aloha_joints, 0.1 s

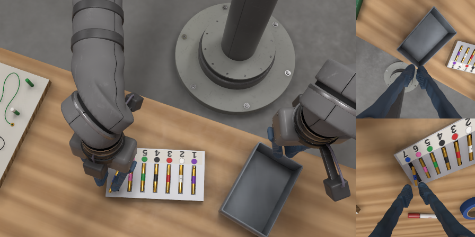R joints 73 4 -60 35 79 -93 51, 770 -119 872, 25 1 -97, -5 100 0, 14. L joints 67 23 -52 80 120 -146 -53, 610 160 958, 1 0 -100, 41 -91 0, 4. Camera 817 35 1618, -27 -10 -96, -37 93 1
[1.162, 0.399, -0.908, 1.404, 2.100, -2.547, -0.921, 0.03, 1.269, 0.077, -1.040, 0.615, 1.375, -1.627, 0.897, 0.11]

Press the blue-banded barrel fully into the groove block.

[1.165, 0.401, -0.911, 1.397, 2.107, -2.547, -0.921, 0.06, 1.266, 0.082, -1.042, 0.625, 1.371, -1.623, 0.901, 0.11]
